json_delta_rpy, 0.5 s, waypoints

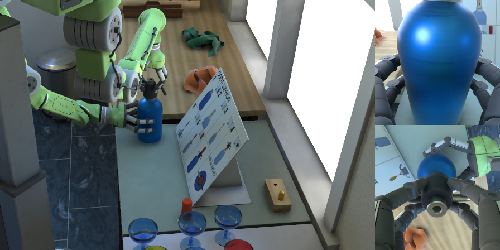R 513 -27 960, 0 1 -100, -41 91 1, 27, tips 20 -21 145, 18 21 146, -18 21 145, -18 -22 146. L 513 -28 827, 67 -73 -9, -74 -68 1, 84, tips 18 51 147, 18 -49 146, -18 -50 146, -18 51 146. Base. Camera -780 -1073 1997, 67 46 -58, 59 -80 5

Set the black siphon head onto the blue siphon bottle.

{"right": {"position": {"x": 0.4, "y": -1.9, "z": -2.9}, "rotation": {"roll": -0.5, "pitch": 0.3, "yaw": -62.7}, "grip": 0.10, "thumb": {"thumb_x": -0.8, "thumb_y": 17.7, "thumb_z": -7.6}, "index": {"index_x": 1.0, "index_y": -29.8, "index_z": -14.0}, "middle": {"middle_x": 1.0, "middle_y": -28.5, "middle_z": -13.5}, "ring": {"ring_x": 0.0, "ring_y": 30.1, "ring_z": -13.6}}, "left": {"position": {"x": 0.1, "y": 0.6, "z": -0.1}, "rotation": {"roll": 0.2, "pitch": -0.3, "yaw": 0.1}, "grip": 0.54, "thumb": {"thumb_x": -0.1, "thumb_y": -20.6, "thumb_z": -0.8}, "index": {"index_x": 0.0, "index_y": 36.4, "index_z": -5.7}, "middle": {"middle_x": 0.0, "middle_y": 37.3, "middle_z": -5.9}, "ring": {"ring_x": 0.0, "ring_y": -39.5, "ring_z": -6.0}}, "base": {"forward": 0.1, "left": -0.1, "turn_left": 0.0}}
